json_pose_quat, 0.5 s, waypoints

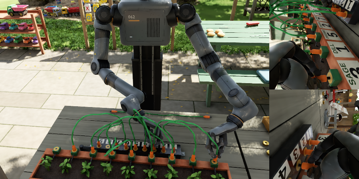R 596 68 66, 72 10 -68, -7 100 6, 4, tips 16 37 123, 25 60 125, 6 56 124, -14 43 56. L 704 320 143, 66 -6 -75, -4 99 -11, 4, tips 16 -36 124, 24 -56 125, 6 -56 125, -14 -43 56. Base. Camera 1343 85 879, -82 -10 -56, -10 99 -4
{"right": {"position": [0.596, 0.068, 0.066], "rotation": [0.395, -0.021, 0.917, 0.043], "gripper": 0.004, "thumb": [0.016, 0.037, 0.123], "index": [0.025, 0.060, 0.125], "middle": [0.006, 0.056, 0.124], "ring": [-0.014, 0.043, 0.056]}, "left": {"position": [0.704, 0.320, 0.143], "rotation": [0.351, -0.035, 0.935, -0.043], "gripper": 0.004, "thumb": [0.016, -0.036, 0.124], "index": [0.024, -0.056, 0.125], "middle": [0.006, -0.056, 0.125], "ring": [-0.014, -0.043, 0.056]}, "base": [0.000, 0.000, 0.000]}

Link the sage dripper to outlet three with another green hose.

{"right": {"position": [0.597, 0.067, 0.063], "rotation": [0.393, -0.021, 0.919, 0.041], "gripper": 0.000, "thumb": [0.020, 0.061, 0.113], "index": [0.024, 0.047, 0.120], "middle": [0.006, 0.045, 0.118], "ring": [-0.013, 0.042, 0.057]}, "left": {"position": [0.704, 0.319, 0.138], "rotation": [0.350, -0.035, 0.935, -0.043], "gripper": 0.000, "thumb": [0.020, -0.062, 0.113], "index": [0.023, -0.042, 0.119], "middle": [0.006, -0.043, 0.119], "ring": [-0.013, -0.042, 0.057]}}
